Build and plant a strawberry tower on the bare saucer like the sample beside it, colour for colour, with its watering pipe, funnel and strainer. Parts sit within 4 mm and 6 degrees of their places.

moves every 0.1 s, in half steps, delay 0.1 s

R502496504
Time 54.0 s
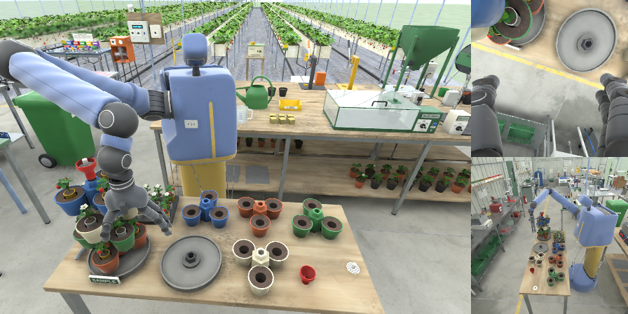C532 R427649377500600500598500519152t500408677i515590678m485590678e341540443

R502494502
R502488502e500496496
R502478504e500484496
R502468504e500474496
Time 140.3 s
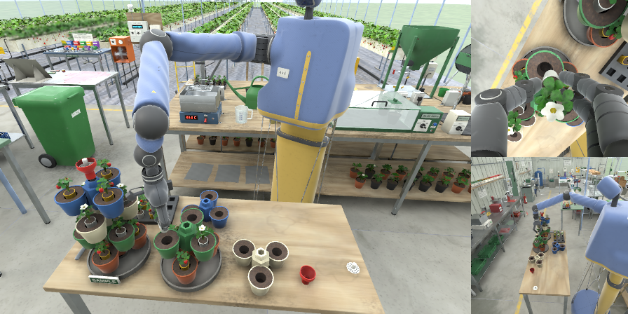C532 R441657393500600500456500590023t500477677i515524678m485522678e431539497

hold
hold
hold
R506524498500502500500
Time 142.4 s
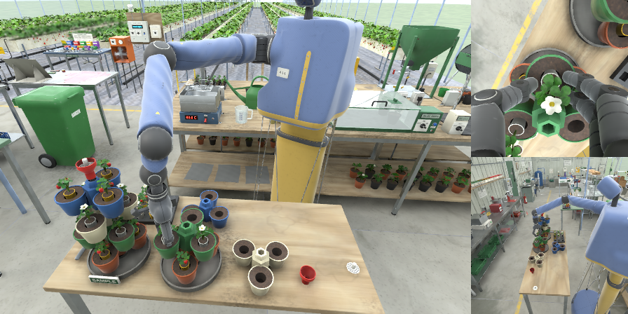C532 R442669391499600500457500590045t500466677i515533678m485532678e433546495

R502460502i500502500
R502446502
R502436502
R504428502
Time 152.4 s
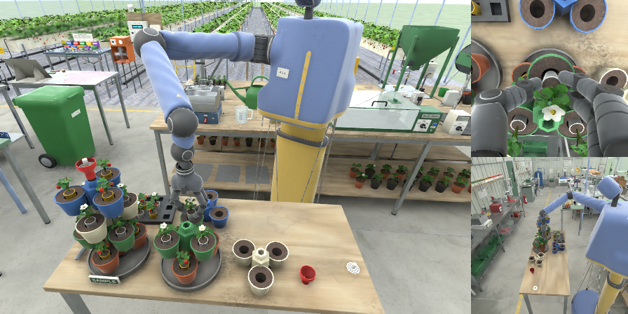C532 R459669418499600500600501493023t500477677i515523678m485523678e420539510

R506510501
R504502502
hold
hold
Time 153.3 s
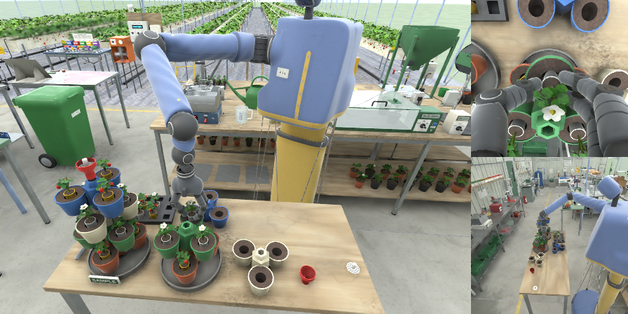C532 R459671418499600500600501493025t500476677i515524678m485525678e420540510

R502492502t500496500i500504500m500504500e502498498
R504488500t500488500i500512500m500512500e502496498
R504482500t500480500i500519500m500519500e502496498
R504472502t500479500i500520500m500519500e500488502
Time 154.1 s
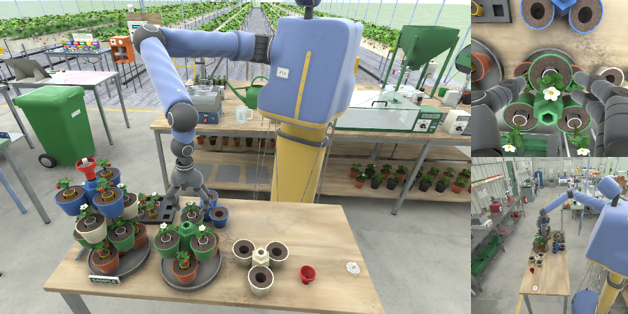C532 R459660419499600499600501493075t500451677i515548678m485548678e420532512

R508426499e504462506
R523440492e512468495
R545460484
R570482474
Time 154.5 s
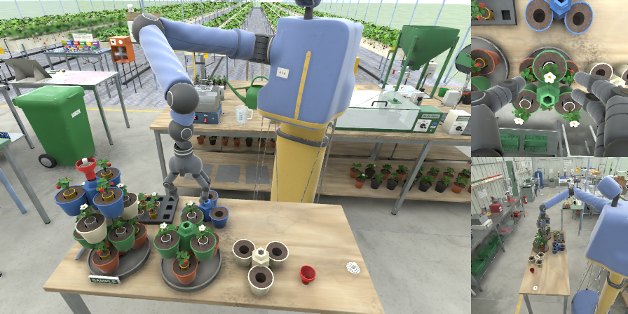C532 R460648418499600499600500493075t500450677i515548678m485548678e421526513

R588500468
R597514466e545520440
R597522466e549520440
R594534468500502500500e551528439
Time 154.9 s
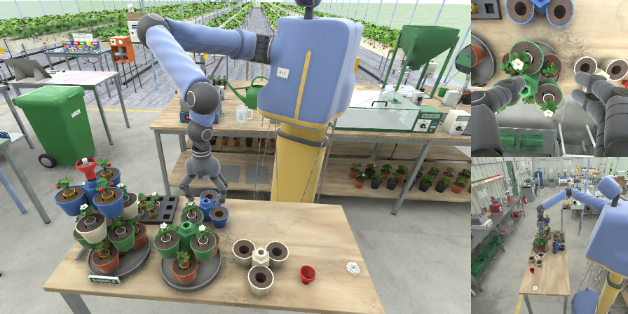C532 R477647411499600500600501493075t500450677i515548678m485548678e429526502

R592542470e549540442
R588548470e553544441
R586554471e554542445
R584558471
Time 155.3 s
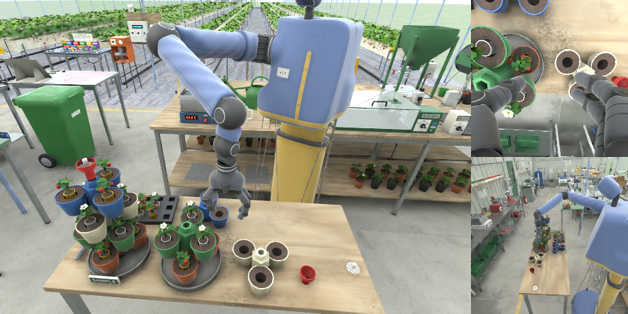C532 R496656404499600500600501492075t500450677i515548678m485548678e441533489

R582560473
R576566475
R570570476
R564570478
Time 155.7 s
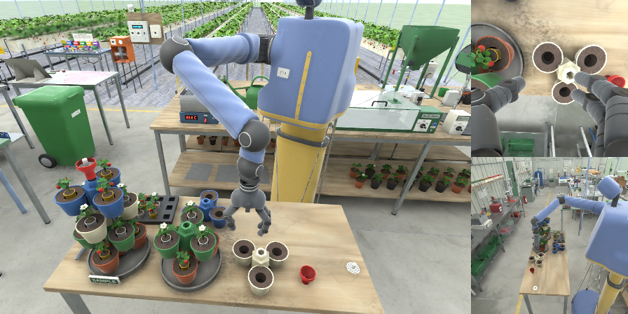C532 R515672397499600501600501492075t500450677i515548678m485548678e456546475

R557568483e549552468
R541556488
R524540494
R510522499
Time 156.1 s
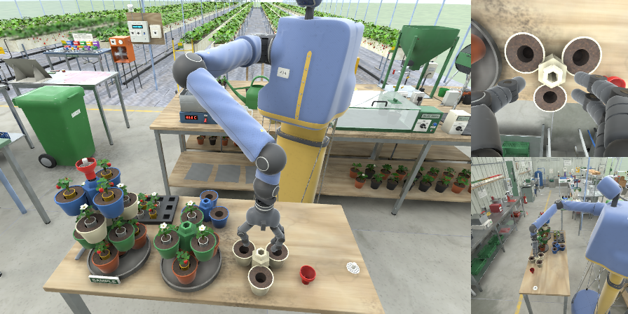C532 R525685394499600501600501492075t500450677i515548678m485548678e464554471

hold
hold
hold
R502518502
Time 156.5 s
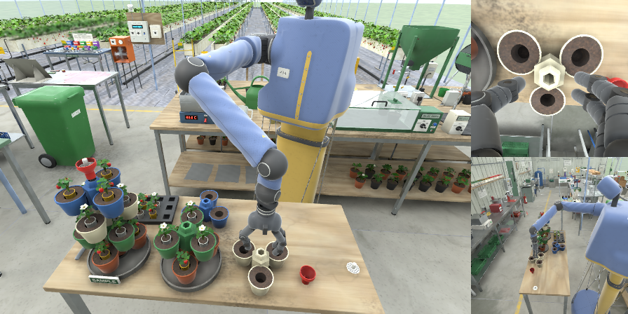C532 R526688394499600500600501492075t500450677i515548678m485548678e464556470

R502540502498498498500
R502546502
R502538500
R504528502
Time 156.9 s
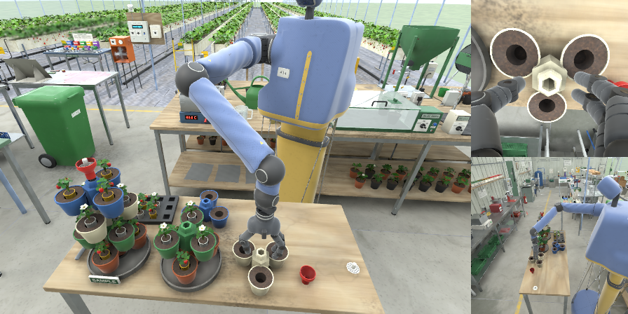C532 R525696394500600499600500493075t500450677i515548678m485548678e465562470

R502522502
R502510502
hold
hold
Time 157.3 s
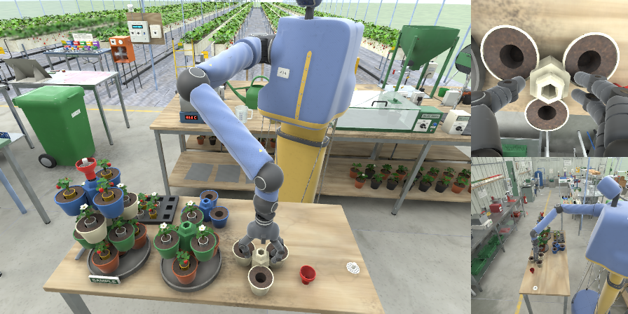C532 R525700394500600499600500493075t500450677i515548678m485548678e465564470

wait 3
R502500500t500500499
hold
R502500502
hold
hold
Rt500504501i500496500m500496500
Rt500505501i500495500m500495500
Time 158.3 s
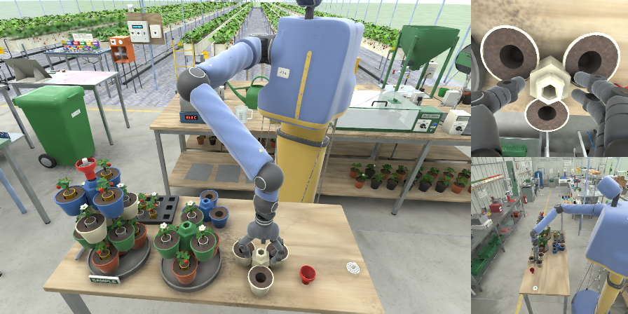C532 R525700394500600499600500493075t500451676i515548678m485548678e465565470

Ri500495500
R504498500t500505500i500495500m500495500
Rt500505500i500495500m500495500
Rt500505500i500495500m500495500
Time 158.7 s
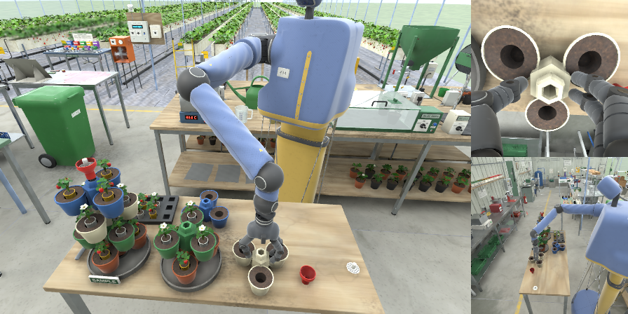C532 R525700394500600499600500493064t500455677i515542678m485542678e465564470

Rt500505500i500495500m500495500
R502498502t500505500i500500499m500500499
Rt500506500
Rt500508498i500493498m500492498
Rt500516496i500484497m500484497
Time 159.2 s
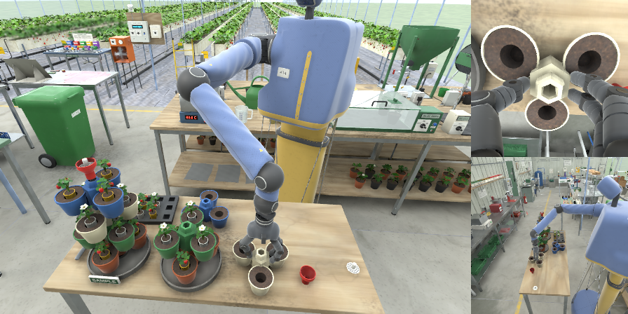C532 R525700394500600499600500493058t500460677i515541678m485541678e465564470

Rt500523493i500477495m500477495
R502494502i500479496m500479496
R502478502e502486496
R502454500t500524493e500468496
R502424500
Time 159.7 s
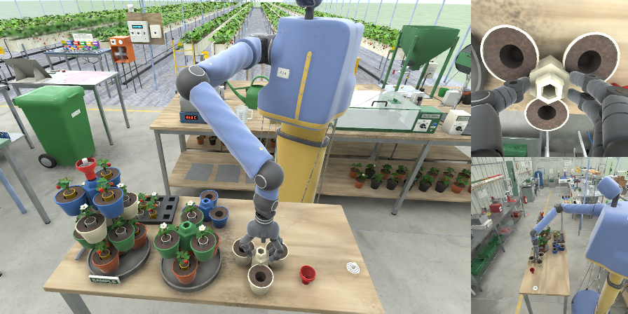C532 R525697394500600499600500493056t500460676i515539678m485538678e465563470

R502404502
R498396500
R494394501
R488394501e491438509
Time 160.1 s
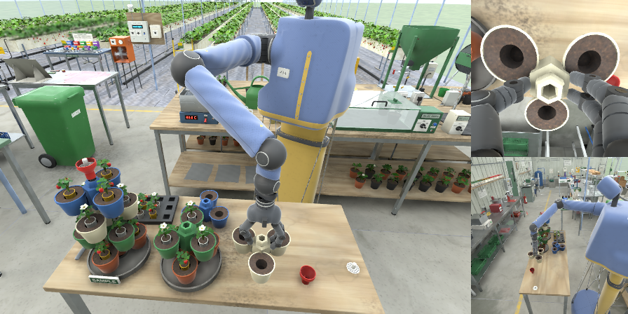C532 R524678394500600499600500493056t500460676i515539678m485539678e461551472

R482394502e489430513
R474396500
R466400503e490424519
R456402504e492410523
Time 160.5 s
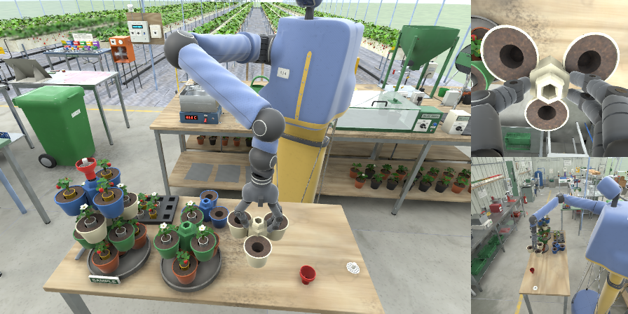C532 R518653394500600499600500493056t500460676i515539678m485539678e456532477

R448406506e486420527
R440414507e477442532
R430424506
R420436507
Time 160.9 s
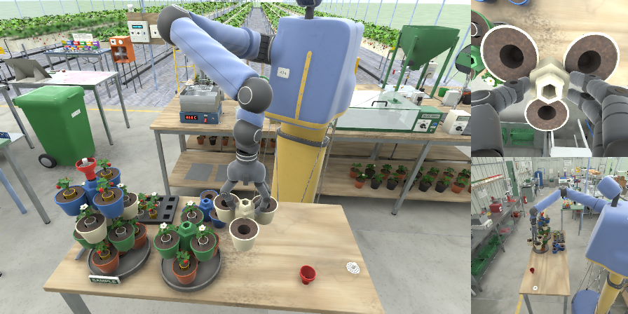C532 R505635396500600499600499493056t500460676i515539678m485539678e450517486

R414446507
R408458510
R405472510e469486533
R403488510e470494529
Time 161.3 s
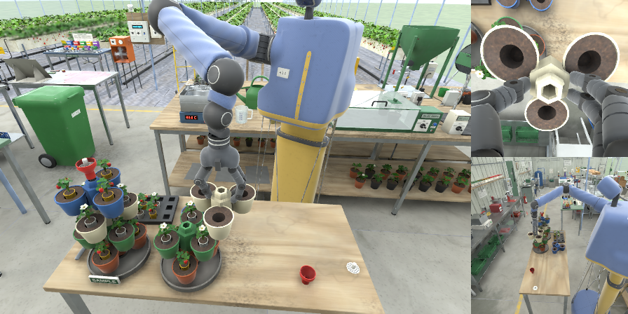C532 R485627397501600499600499493056t500460676i515539678m485539678e442512495

R405498510e470502527
R408512510500502502500
R416518509
R436520507
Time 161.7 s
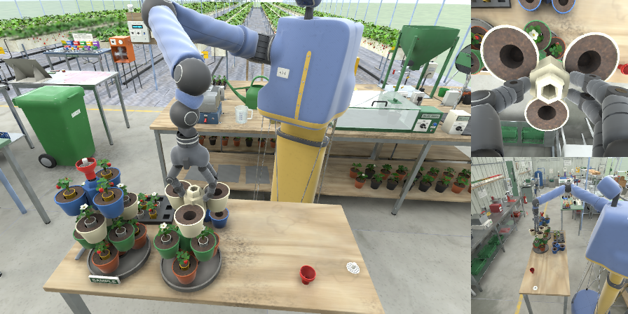C532 R467629399501600499600499492056t500460676i515539678m485539678e436512500

R456514506
R484506503
hold
hold
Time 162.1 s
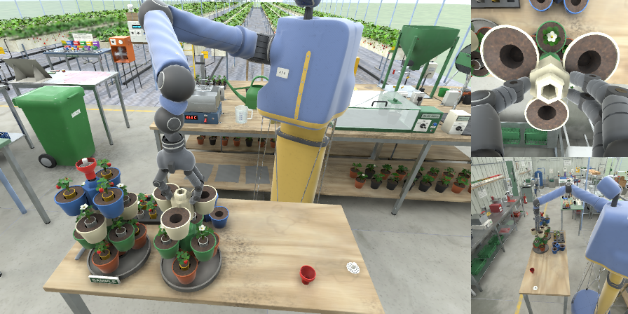C532 R458632400500600499600500492056t500460676i515539678m485539678e432515503

hold
R502496502
hold
R502512500
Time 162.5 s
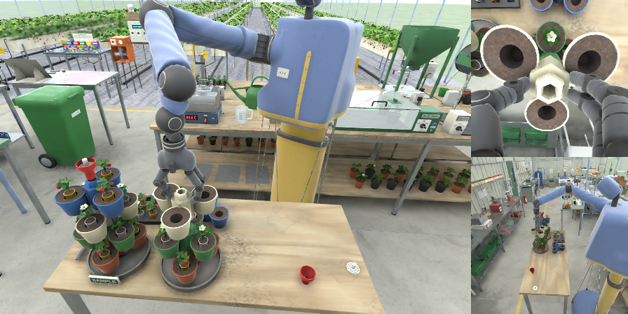C532 R458632400500600499600500492056t500460676i515539678m485539678e432515503

R504538500500498500500
R504554502e501538484
R504550502e501530488
R504538502
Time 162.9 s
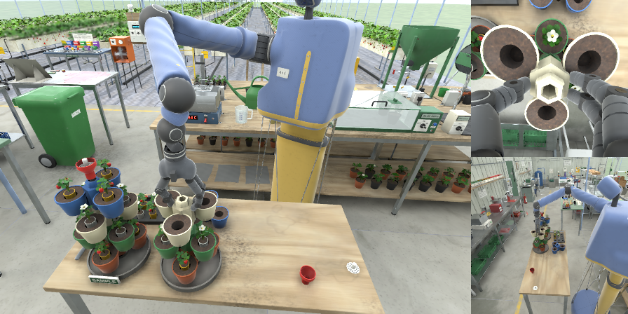C532 R458643400500600500600500493056t500460676i515539678m485539678e432520501

R504526502
R504520502
R504518502
R504514502
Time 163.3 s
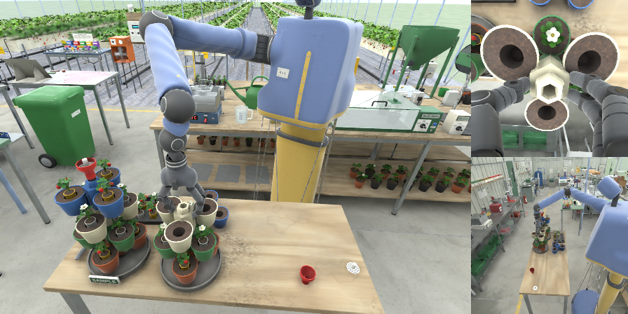C532 R458648400500600499600500493056t500460676i515539678m485539678e432523500

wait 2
R502500500t500518495i500485497m500485497
R502498500t500506499i500495499m500495499
Rt500499500i500501500m500501500
R502496502t500498500i500502500m500502500
R504492502t500497500i500503500m500503500
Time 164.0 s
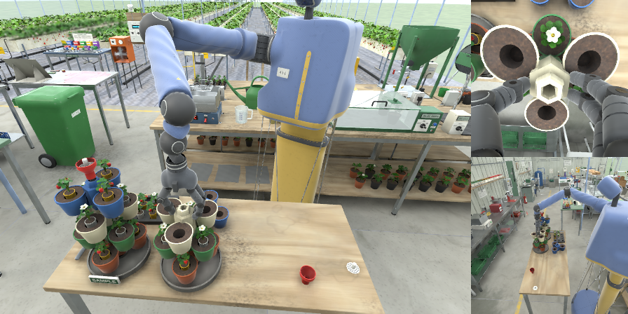C532 R458650400500600499600500493059t500459676i515540678m485540678e432525500

R504488502t500497500i500503500m500503500
R504480500
R504472502i500501500
R504456502
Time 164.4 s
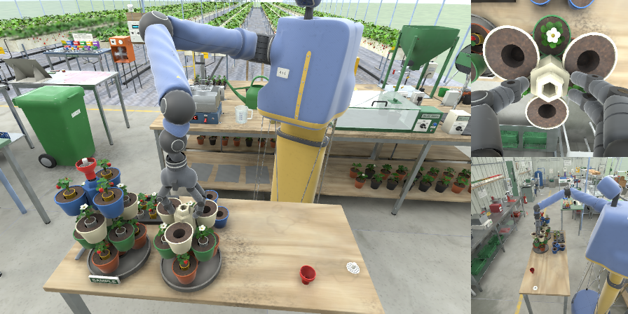C532 R458648400500600499600500493064t500456676i515543678m485543678e432523500

R502446504
R498450520500496500500
R492466543500492500500e479476534
R478484570500488500500e462480553
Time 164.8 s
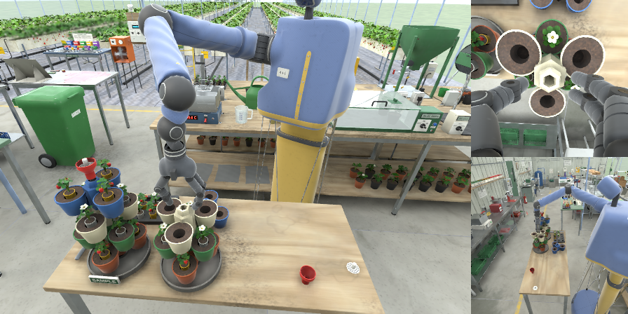C532 R457638403500600499600500495065t500455676i515543678m485543678e429516506

R465498589502484500500e451488566
R456510596502480500500e446498575
R452516594500478500500e448502577
R447524591502476500500e452508574
